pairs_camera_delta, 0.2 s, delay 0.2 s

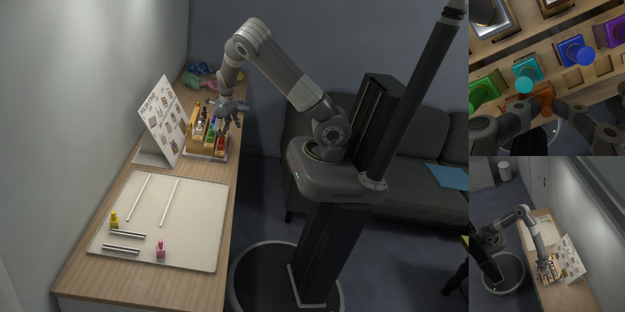R -57 -115 1563, -9 79 61, 51 -49 71, 11, tips 0 -19 176, 30 95 176, 0 15 178, -30 105 172. Base. Camera 1687, 13 -81 -57

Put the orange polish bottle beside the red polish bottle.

position x=+2 y=-16 z=-13 grip=+12 thumb thumb_x=+0 thumb_y=-7 thumb_z=+0 index index_x=+0 index_y=+8 index_z=-4 middle middle_x=+0 middle_y=+8 middle_z=+0 ring ring_x=+0 ring_y=+5 ring_z=-3 | base forward=+0 left=+0 turn_left=+0.0
